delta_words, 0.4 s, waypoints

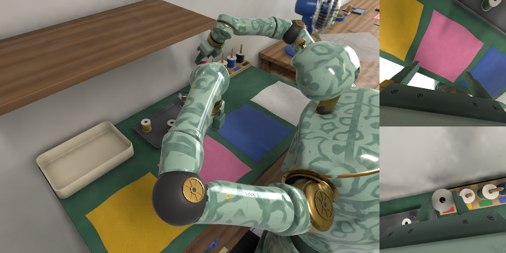R 52 539 991, -37 84 39, 72 -1 69, 46. L 45 530 494, 0 100 0, 53 0 85, 110. Base. Camera 1480, 0 69 72, 100 0 0

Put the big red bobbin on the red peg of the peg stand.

R down 11 near 1 close 4 L right 0 B500500500
